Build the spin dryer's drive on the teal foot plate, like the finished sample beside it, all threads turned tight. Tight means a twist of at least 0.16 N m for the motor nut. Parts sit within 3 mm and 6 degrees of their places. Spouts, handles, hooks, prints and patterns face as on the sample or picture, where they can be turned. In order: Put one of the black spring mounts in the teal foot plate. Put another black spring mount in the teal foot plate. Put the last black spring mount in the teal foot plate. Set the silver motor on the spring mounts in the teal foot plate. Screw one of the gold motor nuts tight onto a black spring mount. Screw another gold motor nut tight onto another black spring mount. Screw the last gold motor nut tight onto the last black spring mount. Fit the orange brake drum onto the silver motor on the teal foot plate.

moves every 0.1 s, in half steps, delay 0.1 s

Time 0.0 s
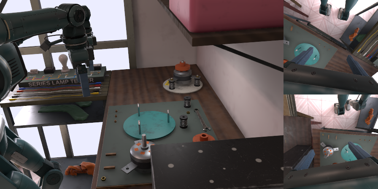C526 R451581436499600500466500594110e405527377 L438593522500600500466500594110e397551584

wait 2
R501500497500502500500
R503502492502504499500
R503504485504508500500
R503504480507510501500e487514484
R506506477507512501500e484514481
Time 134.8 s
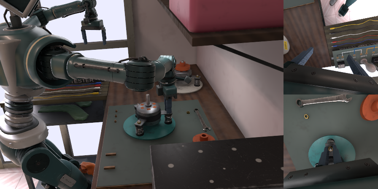C526 R521641499500600501517501401014e496571429 L431593611501600500407501536110e358555621

hold
hold
R500500500500512500500
R500500500500524500500
R500500500500530500500
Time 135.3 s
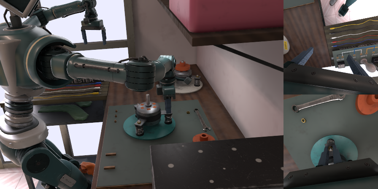C526 R521641499500600500504500400014e497571429 L431593611501600500407501536110e358555621

R500500500500528500500
R500500500500518500500
hold
hold
R500500500500502500513
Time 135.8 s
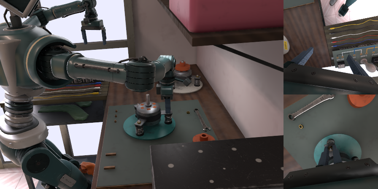C526 R521641499500600500486500401014e497571429 L431593611501600500407501536110e358555621

hold
hold
hold
hold
hold
hold
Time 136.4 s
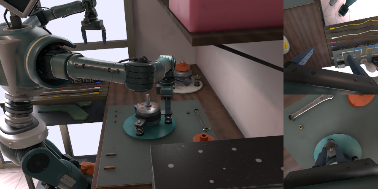C526 R521641499500600500485500401027e497571429 L431593611501600500407501536110e358555621

hold
R501486502500494500500e503486501
R504476503500486500500e500484500
R509472509500478500500e502494508
R519480515498470501500
R530502528498466501500
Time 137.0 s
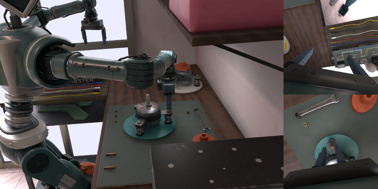C526 R523636500500600500498500400027e497569430 L431593611501600500407501537110e358555621

R539522536500464500500
R545532540500464500500
R548536541499466498500
R546536542499466498500
R546536542500466500500
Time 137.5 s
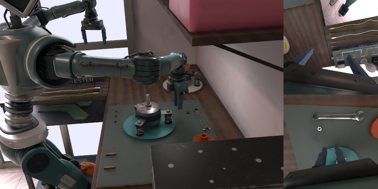C526 R534643510500600500532500405027e501572443 L431593611501600500407501536110e358555621

R546534542502466499500
R544532538501468497500
R535524529499474498500
R523516520499484498500
R512506510500492500500
